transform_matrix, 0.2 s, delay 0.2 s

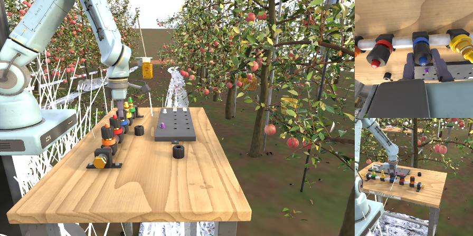R 453 -54 939, 0 0 -100, -15 99 0, 32. Camera 638 -800 1155, 1 95 -30, 100 -1 0
matrix: -0.989 -0.148 0.003 0.453 -0.148 0.989 0.000 -0.054 -0.002 -0.001 -1.000 0.939; gripper: 0.032

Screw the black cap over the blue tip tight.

matrix: -0.992 -0.126 0.002 0.452 -0.126 0.992 -0.002 -0.054 -0.002 -0.002 -1.000 0.938; gripper: 0.043
